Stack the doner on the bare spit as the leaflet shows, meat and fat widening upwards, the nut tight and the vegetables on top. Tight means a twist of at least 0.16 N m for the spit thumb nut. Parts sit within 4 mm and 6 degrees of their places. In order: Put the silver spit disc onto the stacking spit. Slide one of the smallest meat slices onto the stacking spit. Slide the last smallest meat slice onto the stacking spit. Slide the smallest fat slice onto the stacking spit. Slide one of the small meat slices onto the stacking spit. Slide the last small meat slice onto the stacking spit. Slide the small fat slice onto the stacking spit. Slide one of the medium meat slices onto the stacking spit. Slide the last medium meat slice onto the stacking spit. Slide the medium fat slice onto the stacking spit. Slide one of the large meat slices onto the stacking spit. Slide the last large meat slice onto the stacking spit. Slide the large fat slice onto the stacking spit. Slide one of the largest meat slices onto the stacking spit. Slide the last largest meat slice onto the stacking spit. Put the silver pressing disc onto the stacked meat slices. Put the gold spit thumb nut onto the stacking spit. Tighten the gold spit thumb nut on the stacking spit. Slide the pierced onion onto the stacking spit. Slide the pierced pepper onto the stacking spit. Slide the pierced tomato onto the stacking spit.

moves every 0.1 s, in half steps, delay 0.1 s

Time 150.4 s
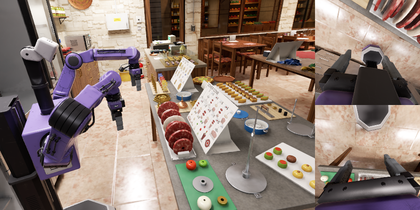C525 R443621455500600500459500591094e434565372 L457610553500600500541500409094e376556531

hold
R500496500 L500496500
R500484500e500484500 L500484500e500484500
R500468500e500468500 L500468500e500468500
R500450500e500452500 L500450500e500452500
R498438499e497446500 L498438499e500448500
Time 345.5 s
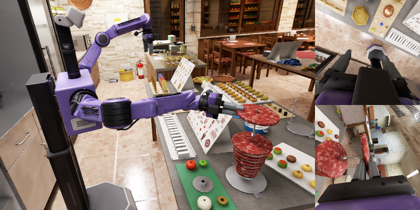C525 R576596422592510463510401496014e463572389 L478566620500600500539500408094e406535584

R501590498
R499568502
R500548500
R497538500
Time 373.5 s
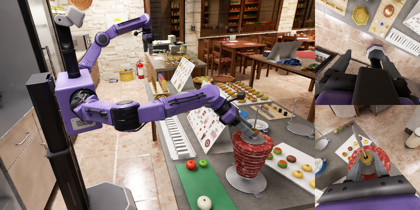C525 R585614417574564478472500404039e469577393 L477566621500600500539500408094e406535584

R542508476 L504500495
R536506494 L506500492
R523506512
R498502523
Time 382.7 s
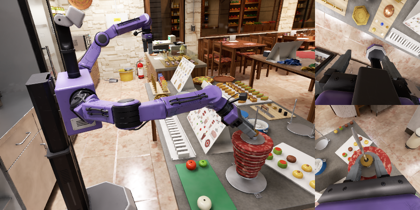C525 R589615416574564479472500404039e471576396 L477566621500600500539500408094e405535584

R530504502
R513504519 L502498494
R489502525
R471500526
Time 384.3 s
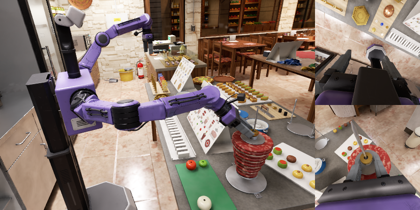C525 R586615417573564478471500404039e469576394 L477566621500600500539500408094e406535584

R541506475500502500500 L504498495
R536506494 L505498494
R523504512
R498504523
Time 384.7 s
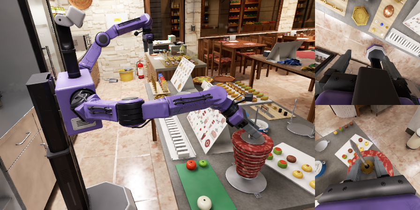C525 R592616416573564478471500404038e472576398 L478566620500600500539500408094e406535584

R477500528
R463498527 L495500504
R459496522
R466498505 L495502506
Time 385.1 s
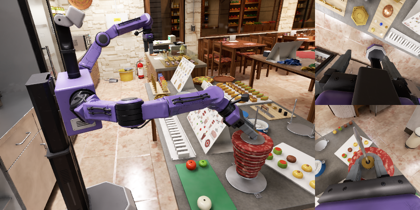C525 R588616418573564477470500405039e472575397 L478566619500600500538500408094e406535584

R476498485
R499498477
R522500474
R536502474 L502498497
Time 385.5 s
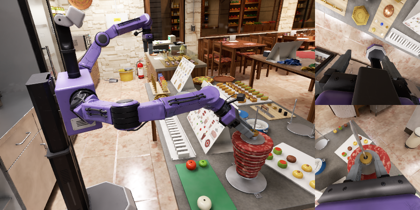C525 R585615417574564478471500404039e469576393 L477566621500600500539500408094e406535584

R542506476
R535506493 L505498494
R523504512
R502504521
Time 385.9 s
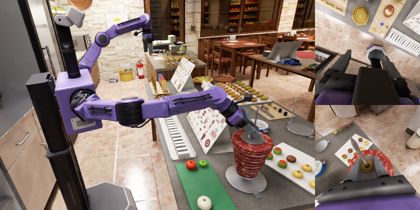C525 R592616416573564478471500404038e473576399 L478566620500600500539500408094e406535584

R478500526 L501500498
R463498527 L498502503
R458496526
R469496525 L492500507
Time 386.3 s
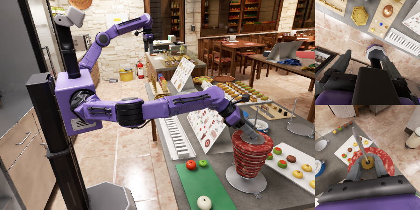C525 R588617418573564477470500405039e472575397 L479566619500600500538500408094e406535584

R483496520 L495500506
hold
hold
hold
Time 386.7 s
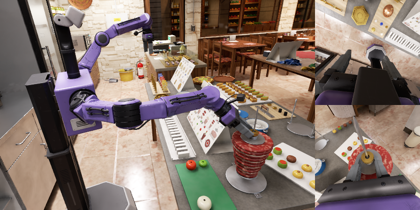C525 R585616419573564476469500405040e470575395 L478566619500600500538500408094e406535584

R496498499
R496500485
R513504472 L506504502
R529502474
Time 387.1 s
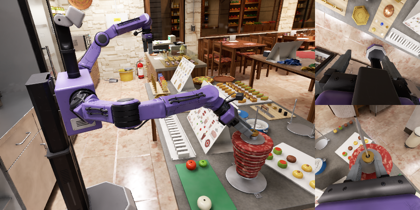C525 R585616419573564477470500404038e469575395 L477566621500600500539500408094e405535584

R529500487 L502498494
R520500497
R510500500500502500462 L501500498
hold
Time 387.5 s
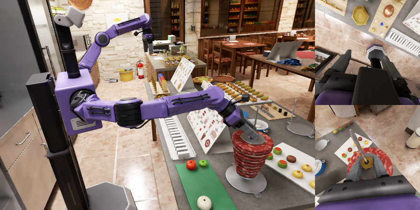C525 R589616417573565478471500404035e471576396 L478566620500600500539500408094e406535584

R504500498
hold
R504500498 L500500500
R504500498
hold
R504500498
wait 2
R504500498500510500500
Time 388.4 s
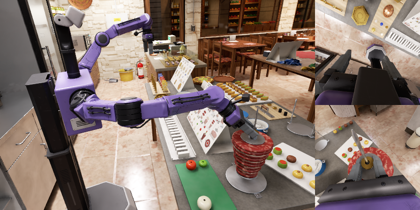C525 R589616417573565478471500404034e471575397 L478566620500600500538500408094e406535584

R502500497498520499500
R502500497498528499500
R502500497500530500500
R501500498500530500500
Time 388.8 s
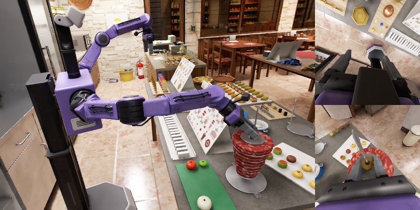C525 R589616417571564471462500407035e473574399 L478566620500600500539500408094e406535584

R500500497500530500500
R498500499501530498500
R498500499501530498500
R498500499500530500500
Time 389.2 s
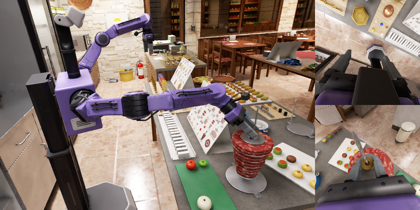C525 R589616416565564460448500415035e476573405 L478566620500600500539500408094e406535584

R498500499500530500500
R498500499500530500500
R497500500500528500500
R497500500500528500500
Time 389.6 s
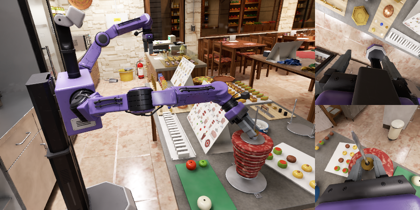C525 R589616416557564449434500425035e480572412 L478566620500600500539500408094e406535584

R497500500500526500500
R498500499500526500500
R498500499500528500500
R498500499500532500500
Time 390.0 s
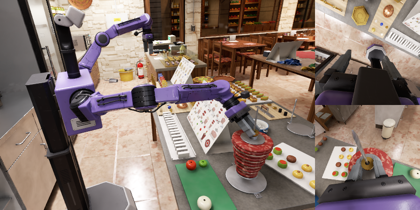C525 R589616416549564442424500435034e483572419 L478566620500600500539500408094e406535584

R498500499500530500500 L499500502
R497500500500522500500
hold
hold
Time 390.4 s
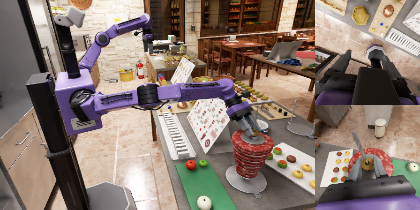C525 R589616416540565435415499447035e486575429 L478566620500600500538500408094e406535584

hold
hold
R500500500501502498514
hold
R500498500
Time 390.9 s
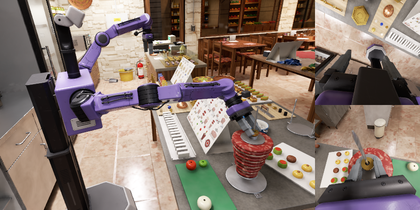C525 R589616416540565435415500448046e486575430 L478566620500600500538500408094e406535584

R498498499500502500500
hold
hold
hold
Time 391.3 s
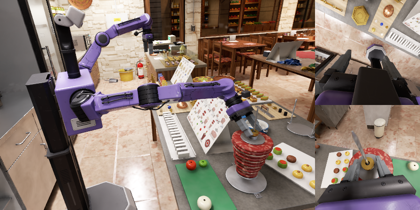C525 R589616416539565435414500449049e486575430 L478566620500600500539500408094e406535584

R493494512
R485486524
R473474537
R460472538500496500525
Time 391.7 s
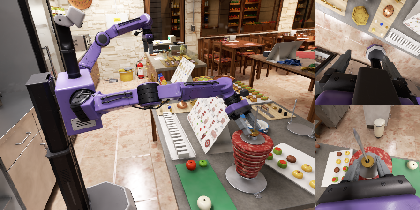C525 R587615418539564435414500448049e486574430 L478566620500600500539500408094e406535584

R448488514500488500500
R435512477499480502500
R424534442499474502500e437496349
R414546425502470501500
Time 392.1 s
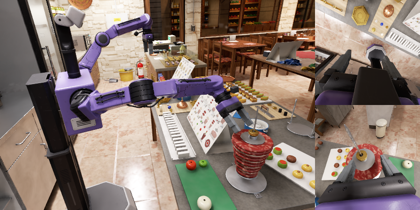C525 R578613419544564437418500442074e481567419 L478566620500600500539500408094e406535584

R409552418502466501500
R408554420502464501500
R406554421500464500500
R407558424502466501500
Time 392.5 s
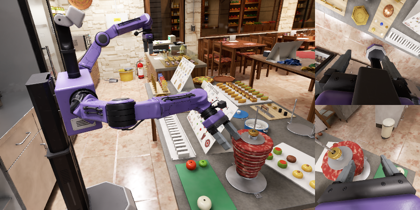C525 R563620406557564448432501427074e466573391 L478566620500600500538500408094e406535584

R405576423501466506500
R416572426499466502500
R416578429497468500500
R420586434497472500500
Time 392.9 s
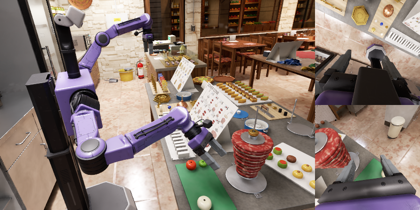C525 R548632393566565461449501414074e442600374 L478566620500600500538500408094e406535584

R431596442498476499500
R445604453500482500500
R465596470500488500500
R482578484
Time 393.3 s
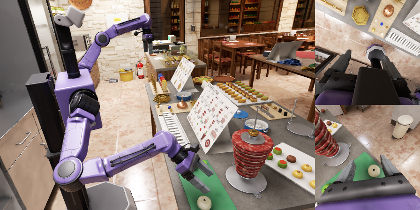C525 R537648384571564470461500408074e420620375 L478566620500600500539500408094e406535584

R494550495
R497530500
R500514500
hold
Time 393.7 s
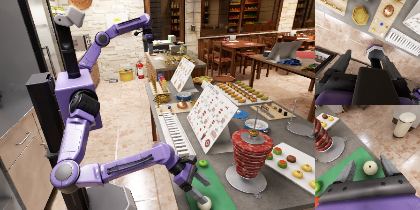C525 R535657383571564471463500407074e415623377 L478566620500600500539500408094e406535584

R501502498
hold
hold
R498508499
R500518497
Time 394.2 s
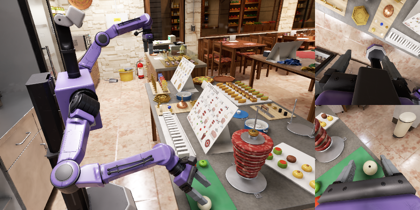C525 R536658382571564471462500407074e415624377 L478566620500600500539500408094e406535584

R501534496
R501546496
R500552497
R498552499
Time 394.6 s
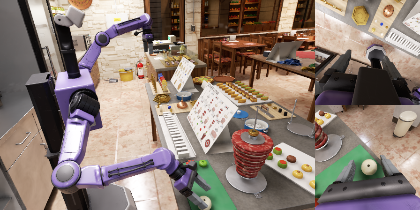C525 R536664382571564471462500407074e415625377 L478566620500600500539500408094e406535584

R500542500
R500532500
R499518502
hold
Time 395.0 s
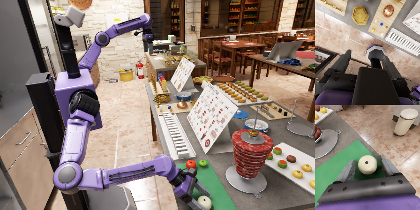C525 R536671382571564471462500407074e415627379 L478566620500600500539500408094e406535584

hold
R500498500500500500475
hold
hold
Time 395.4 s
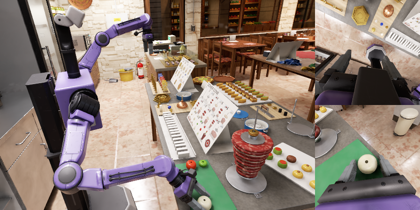C525 R536671382571564471462500407053e415628379 L478566620500600500539500408094e406535584

R500500500
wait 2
R500486500
R500468500
R503438502
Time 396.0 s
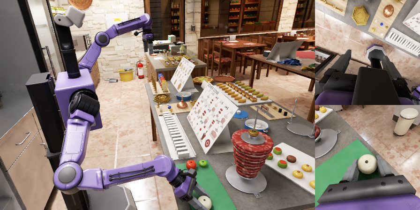C525 R536669382571564471462500407052e415627379 L478566620500600500539500408094e406535584

R506416505
R519396514
R535386523
R548384530
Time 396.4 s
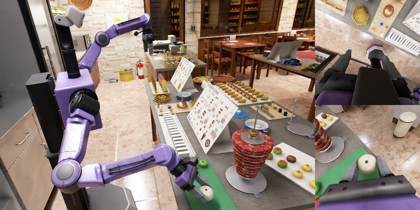C525 R538653383571564471462500407052e419621375 L478566620500600500539500408094e406535584

R555382533
R556382536
R556380536
R556380536
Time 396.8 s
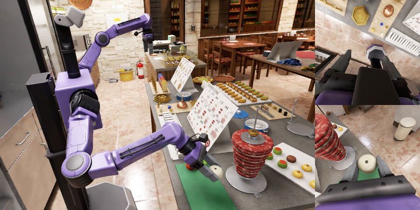C525 R547636388571565471462500407052e429613374 L478566620500600500539500408094e406535584

R556382536
R556384539
R558386543
R560390554
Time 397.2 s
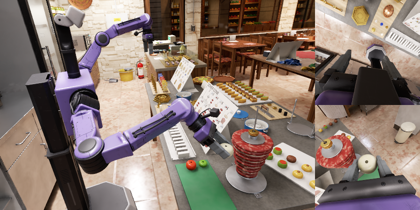C525 R557614396571565471462500407052e445595375 L478566620500600500539500408094e406535584

R562400565
R563410576
R565420585
R565428587
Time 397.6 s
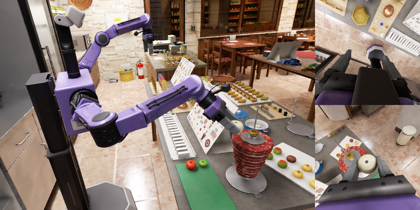C525 R567599406570565471462500407052e454581380 L478566620500600500539500408094e406535584

R560436584
R546450566
R531466545
R516482522
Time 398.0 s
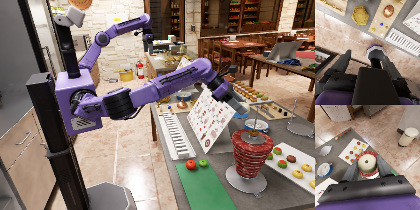C525 R577589419570565471462500407052e465566393 L478566620500600500539500408094e406535584

hold
hold
hold
hold
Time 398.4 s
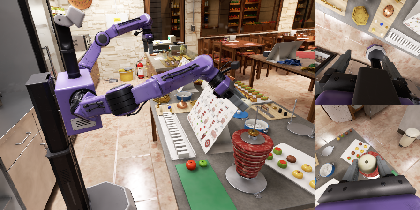C525 R578587421571565471462500407052e467564396 L478566620500600500539500408094e406535584

hold
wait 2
R507488498
R514478495
R530472490
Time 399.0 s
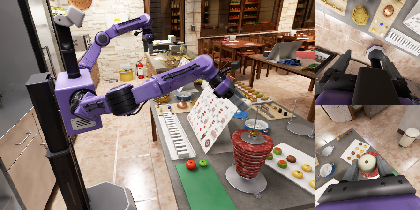C525 R579586421571565471462500407052e467564396 L478566620500600500539500408094e406535584

R542474484
R553484479
R553492479
R539502484
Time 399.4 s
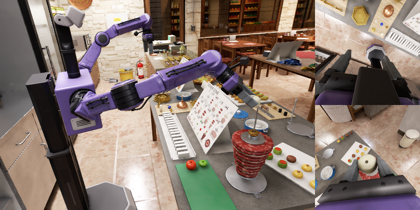C525 R586583418570565471462500407052e470562402 L478566620500600500539500408094e406535584

R522508491
R508514496
R500520500
R498528499
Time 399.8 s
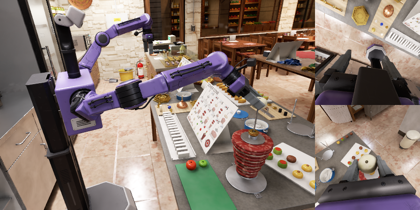C525 R590584416571565471462500407052e473563405 L478566620500600500539500408094e406535584

R500536500
R501552498
R500568500
R497580500
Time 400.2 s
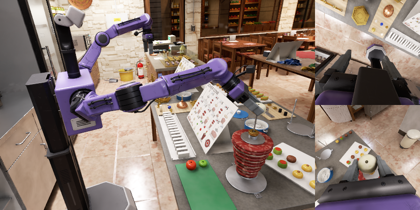C525 R590591416571564471462500407052e473565404 L478566620500600500539500408094e406535584

R498584499
R500574500
R500562500
R499544502
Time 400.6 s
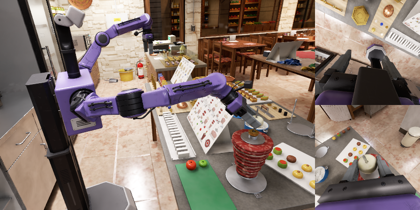C525 R590605416571565471462500407052e473569401 L478566620500600500539500408094e406535584

R499530502500500500514
R499516502
hold
hold
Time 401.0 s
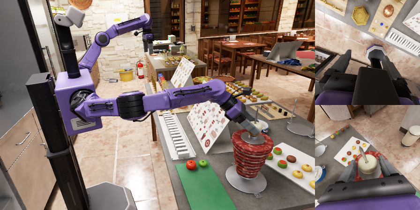C525 R590610417571565471462500407066e473571401 L478566620500600500539500408094e406535584

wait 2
R489494505
R476488509
R451478519500498500500
R431474526500496500496
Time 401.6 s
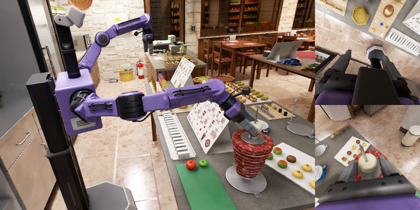C525 R588610417571565471462500407066e472571400 L478566620500600500539500408094e406535584

R420496535500488500500
R418526541500480500500
R417560546499470502500
R416578547499464502500
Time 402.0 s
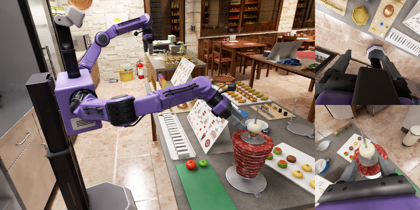C525 R576608423573564475468500405062e465572391 L478566620500600500539500408094e406535584

R415588549500460500500
R415592549502460501500
R421598546502462501500
R426604543502464501500
